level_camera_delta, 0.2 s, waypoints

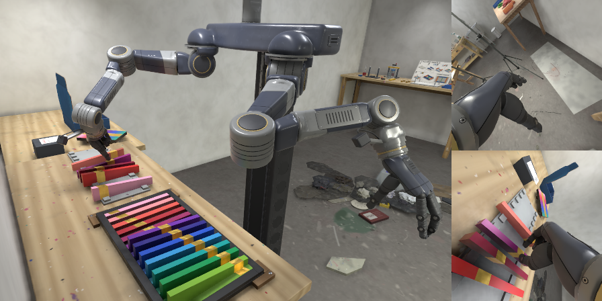R -442 451 1001, 31 92 25, -63 0 78, 8, tips 15 30 124, 15 63 125, 7 44 74, -10 40 66, -21 39 59. L 392 372 535, -6 100 1, -60 -4 80, 96, tips 15 12 123, 21 -106 124, 4 -106 125, -13 -107 122, -28 -104 102. Base. Camera 1371, 1 38 92, 100 -3 0

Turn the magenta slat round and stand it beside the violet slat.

R500506499500500500499t500501500i499499500m500499500r500500500l500500500 L500500499500500500500 B500500500
